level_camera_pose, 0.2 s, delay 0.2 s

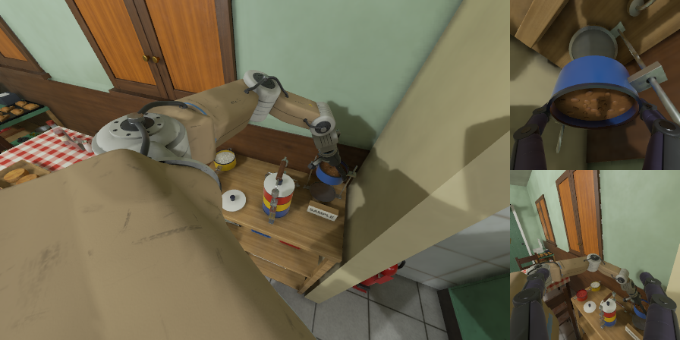R 216 5 66, -46 10 88, 89 12 45, 126, tips 0 -74 146, 0 74 147. L 321 538 512, 45 86 24, -46 0 89, 113, tips 0 64 147, 0 -65 148. Base. Head 60 47. Camera 1487, 0 73 68, 100 0 0
R554501267454510588589512545126t500500500i500500500 L580634378545586524454500589113t500500500i500500500 B500500500 E500500

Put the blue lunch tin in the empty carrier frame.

L580655378545586524454500589098t500479502i500532502 E499499
